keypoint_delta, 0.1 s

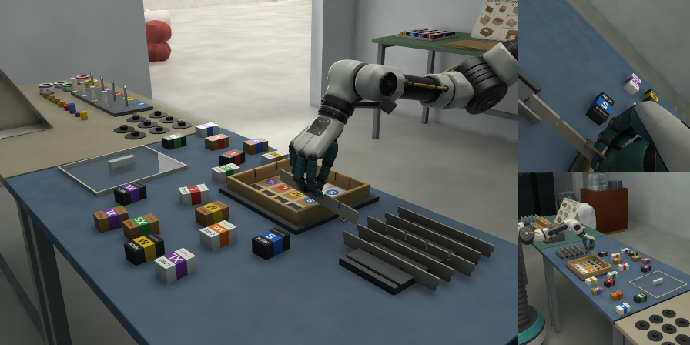R 104 415 934, -3 100 2, -71 0 -70, 0, tips 16 42 123, 21 57 124, 4 54 122, -10 40 66, -22 39 60. Base. Camera 499, -1 38 93, 100 2 0

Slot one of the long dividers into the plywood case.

R477500556496500504496500504t501511495i500495498m501496498r500500500l500500500 B500500500
